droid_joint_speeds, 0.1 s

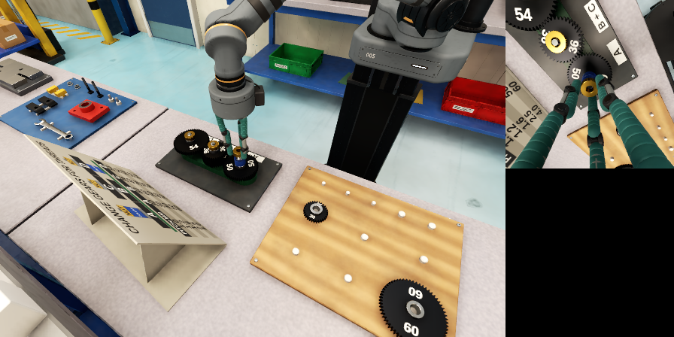R joints -30 68 57 70 -17 62 -156, 569 -206 938, 0 0 -100, -98 -21 0, 31. Torso joints 841. Base. Camera 947 140 1436, -52 -41 -75, -58 81 -5

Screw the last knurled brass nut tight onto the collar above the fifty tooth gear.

[-0.01, 0.01, 0.06, 0.01, 0.03, -0.08, 0.02, 0.83, 0.000, 0.000, 0.000, 0.00]
